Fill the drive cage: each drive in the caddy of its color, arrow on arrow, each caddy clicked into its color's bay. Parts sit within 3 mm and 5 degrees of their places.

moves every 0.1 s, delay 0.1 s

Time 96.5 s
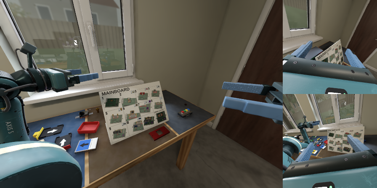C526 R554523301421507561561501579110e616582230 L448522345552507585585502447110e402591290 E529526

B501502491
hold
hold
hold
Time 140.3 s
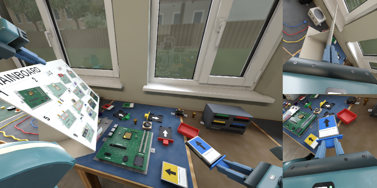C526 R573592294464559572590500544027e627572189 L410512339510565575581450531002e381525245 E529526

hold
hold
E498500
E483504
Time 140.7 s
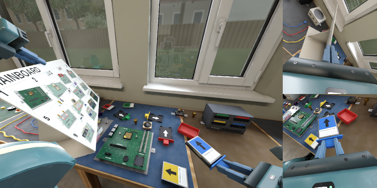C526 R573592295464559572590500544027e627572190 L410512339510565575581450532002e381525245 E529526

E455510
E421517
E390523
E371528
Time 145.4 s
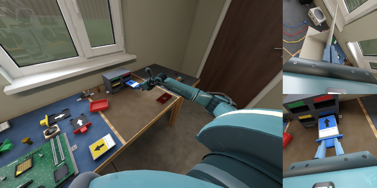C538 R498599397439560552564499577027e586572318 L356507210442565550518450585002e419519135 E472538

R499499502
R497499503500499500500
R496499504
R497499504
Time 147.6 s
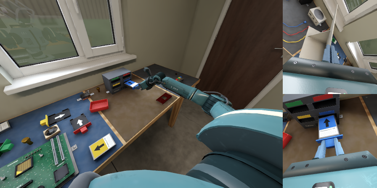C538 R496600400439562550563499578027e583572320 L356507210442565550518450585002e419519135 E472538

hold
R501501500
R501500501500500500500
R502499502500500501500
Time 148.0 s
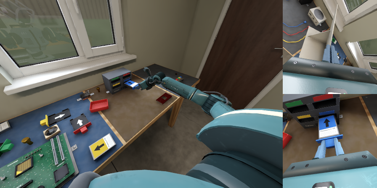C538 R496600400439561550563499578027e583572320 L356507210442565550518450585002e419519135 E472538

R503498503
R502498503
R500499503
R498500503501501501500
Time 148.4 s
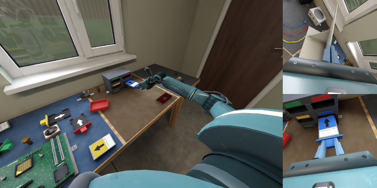C538 R497600401439561550563499578027e583572320 L356507210442565550518450585002e419519135 E472538

R496500502501502501500
R495500501501503501500
R495500501501504501500
R495500500501503501500
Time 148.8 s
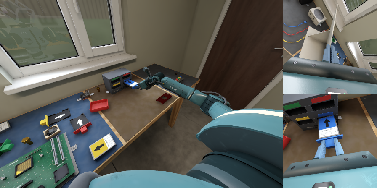C538 R495600401441560553566499575027e581573320 L356507210442565550518450585002e419519135 E472538

R496499500500503501500
R495499500500503501500
R496499500
R498499500501501500500
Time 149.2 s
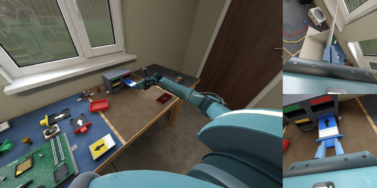C538 R493600401442560555569499572027e580574320 L356507210442565550518450585002e419519135 E472538

hold
hold
hold
R494499505
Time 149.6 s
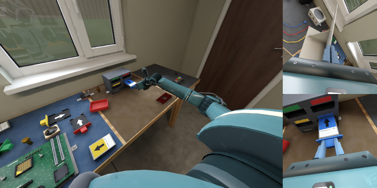C538 R493600401443560556569499572027e580574320 L356507210442565550518450585002e419519135 E472538

R488499511
R483500515500501501500
R480500518501501501500
R477500522501501501500
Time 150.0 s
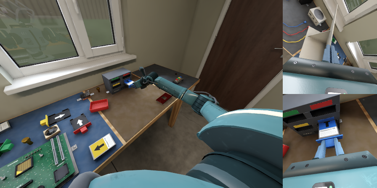C538 R486601407444560557571499571027e570574324 L356507210442565550518450585002e419519135 E472538

R477500522501501501500
R480500519
R483500515
R488500511501500501500
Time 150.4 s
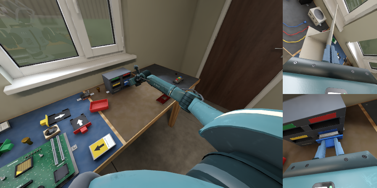C538 R478601416444560558572499569027e557572327 L356507210442565550518450585002e419519135 E472538

R492500507
R494499505501500501500
R493499507
R492500508502499502500
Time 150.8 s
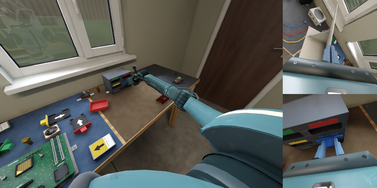C538 R476601418445559559572499569027e553572328 L356507210442565550518450585002e418519136 E472538

R491500509
R491500510
hold
hold
R495500505
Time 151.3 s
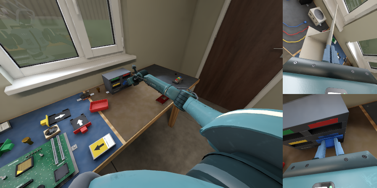C538 R476601418445559559572499569027e553572329 L356507210442565550518450585002e418520136 E472538

R498500502502499501513
R498500501
hold
hold
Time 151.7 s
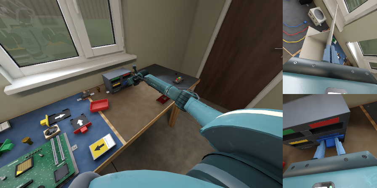C538 R476601417445559559572499569040e555572328 L356507210442565550518450585002e419519135 E472538

R498500500
R501499497
R505498493
R511496486500499501500
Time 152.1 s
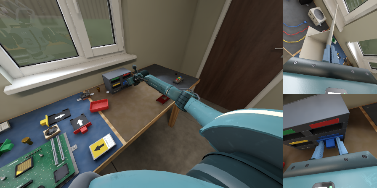C538 R477600416444558559572499569040e557573327 L356507210442565550518450585002e419519135 E472538

R513491479500497501500
R507486473499492500500
R499483467499487499540
R495482463500485499540
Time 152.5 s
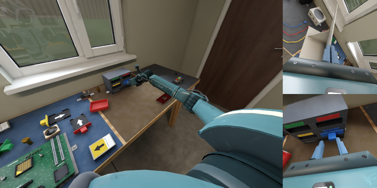C538 R480595407439558554566500575040e568573325 L356507210442565550518450585002e419519135 E472538

R493483460500483499540
R491486457499483499535
R490488454499483499500
R490490452499482499500
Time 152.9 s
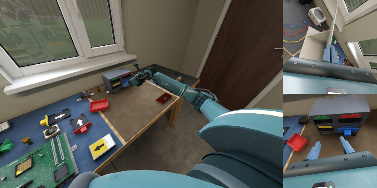C538 R476589389429559538546499589072e575571324 L356507210442565550518450585002e419519135 E472538

R490491451499482500500
R490493450500482500500
R490496447500481499500
R491498447499481499500
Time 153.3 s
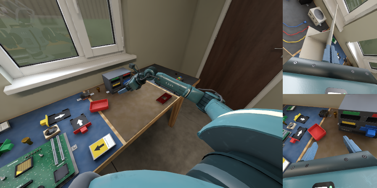C538 R472585367421559517521499598084e579571322 L356507210442565550518450585002e419519135 E472538

R491500447499482499500
R491502447500482499500
R491504448500482499500
R491506449500482499500
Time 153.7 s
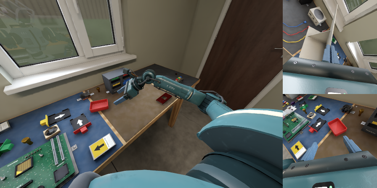C538 R468585343421561495493499600084e579572322 L356507210442565550518450585002e419519135 E472538

R492507449500482500500
R493509451499482500500
R493512454500483499500
R493515456500483499500
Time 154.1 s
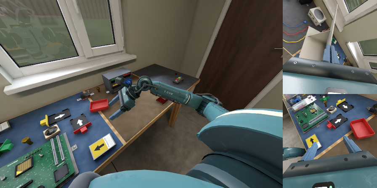C538 R464589321426561474466500594084e574576321 L356507210442565550518450585002e419519135 E472538

R494516459500483499500
R495518462500484499500
R496519466500485500500
R498515476500489500500
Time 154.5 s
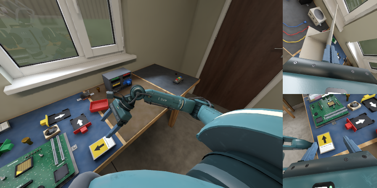C538 R461596303435563457444500583084e568581320 L356507210442565550518450585002e419519135 E472538

R499510485500493500500
R499505493500496500500
hold
hold
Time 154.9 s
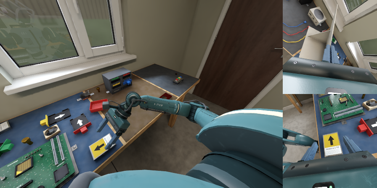C538 R460600297440562450436500577084e566583320 L356507210442565550518450585002e419519135 E472538

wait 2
R498504499
R496508497501501499500
R494513495
R492518493501500499500
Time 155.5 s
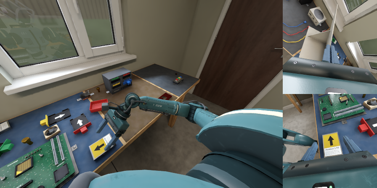C538 R460602297440563451437500577084e566583320 L356507210442565550518450585002e419519135 E472538

R494520495
R497518498500501499500
R499513499
R500508500
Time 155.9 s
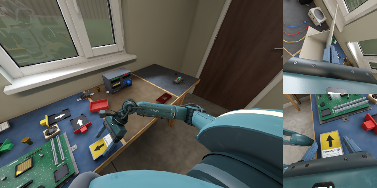C538 R457611295441565452437500578084e564587318 L356507210442565550518450585002e419519135 E472538

hold
R500501500
R500500500500500500460
R500500500500500500460
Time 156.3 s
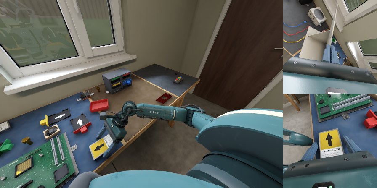C538 R457612295441565452437500578084e564587317 L356507210442565550518450585002e419519135 E472538

R500500500500500500460
R500500500500500500460
R500500500500500500490
R500500500500500500490
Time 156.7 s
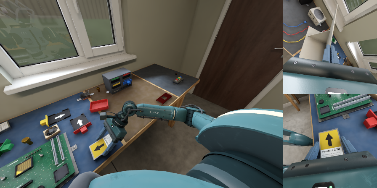C538 R457612295441565452437500578069e564587317 L356507210442565550518450585002e419519135 E472538

R500499500500500500490
R500494500
R500486500
R501476500
R501471500
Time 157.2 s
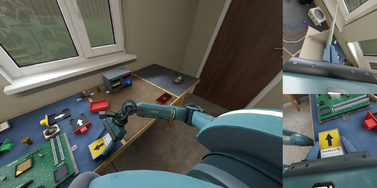C538 R457608295441565452437501578069e563585319 L356507210442565550518450585002e419519135 E472538

R500474500
R500482500
R500491500
hold
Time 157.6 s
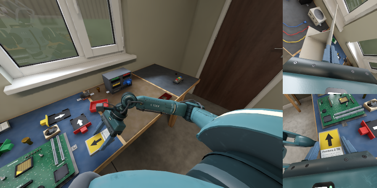C538 R457599295441565452437501578069e562582321 L356507210442565550518450585002e419519135 E472538

hold
R501496500
R501491500
R500485500
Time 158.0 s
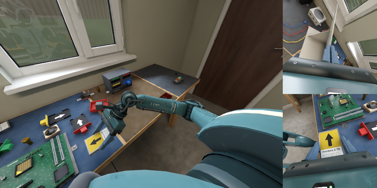C538 R457597295441565452437500578069e562581322 L356507210442565550518450585002e419519135 E472538

R500482500
R500484500
R501488500
hold
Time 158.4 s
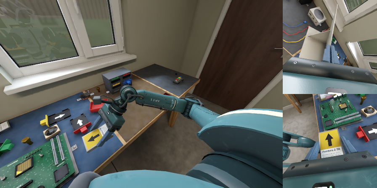C538 R457590295441565452437501578069e561579323 L356507210442565550518450585002e419519135 E472538

R500498500
hold
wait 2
B499503503
B498509508
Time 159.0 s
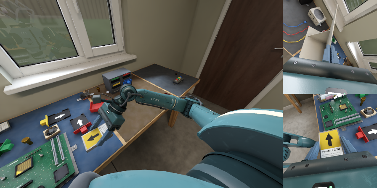C538 R457590295441564452437501578069e560579323 L356507210442565550518451585002e419519135 E472538

B496515514
R500499499501500500500 B494521519
B493526523
B492529526
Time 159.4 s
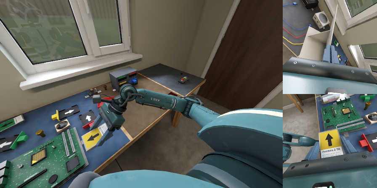C538 R457590295441565452437500578069e560579323 L356507210442565550518451585002e419519135 E472538

R499500500 B491532529
B490534531
B490534532
B491533531
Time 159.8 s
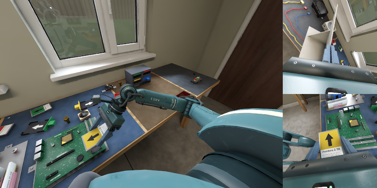C538 R457590295441565452437500578069e561579324 L356507210442565550518450585002e419519135 E472538

B491532530
B492530527
B493526523
B494520519
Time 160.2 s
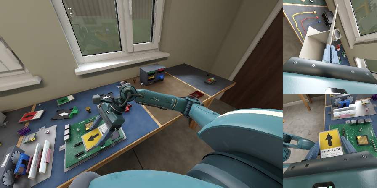C538 R457590295441565452437500578069e561579324 L356507210442565550518450585002e419519135 E472538

B496515514
B498509508
B499504504
B500504504
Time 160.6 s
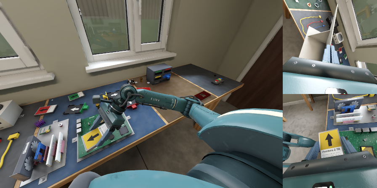C538 R457590295441565452437500578069e561579324 L356507210443565550518450585002e419519135 E472538

B502509508
B503515514
B503521519
B504527524
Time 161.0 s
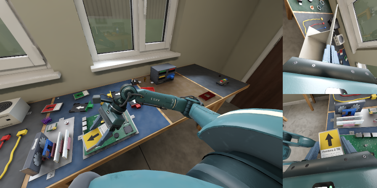C538 R457590295441565452437500578069e560579323 L356507210442565550518451585002e419519135 E472538

B504531527
B505533530
B505534531
B505535532
